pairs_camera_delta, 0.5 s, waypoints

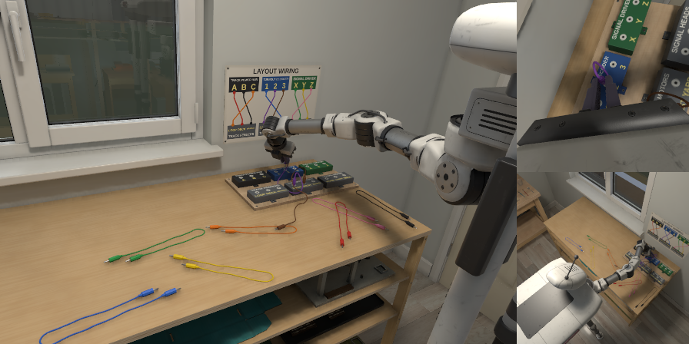R 109 -49 1408, 26 49 83, 86 27 -43, 11. Base. Camera 616, 7 -91 -41

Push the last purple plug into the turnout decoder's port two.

position x=+2 y=+14 z=+6 rotation rx=+0.4 ry=+0.2 rz=-0.4 grip=-11 | base forward=+0 left=+0 turn_left=+0.0
